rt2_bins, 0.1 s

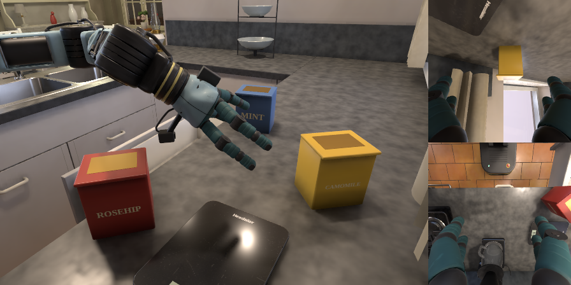R 475 13 1196, 0 0 -100, 0 100 0, 112, tips 19 -66 131, 19 66 131, -19 66 131, -19 -66 131. L 664 428 1086, 66 48 -58, -59 81 -1, 112, tips 19 80 122, 19 -81 122, -19 -81 122, -19 81 122. Camera 834 44 1283, -47 75 -46, 85 52 -2

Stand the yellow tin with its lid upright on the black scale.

0 128 128 128 128 128 128 0 128 128 128 128 128 128 128 128 128 128 128 128 133 141 120 135 117 121 0 128 128 128 128 128 128 128 128 128 128 128 128
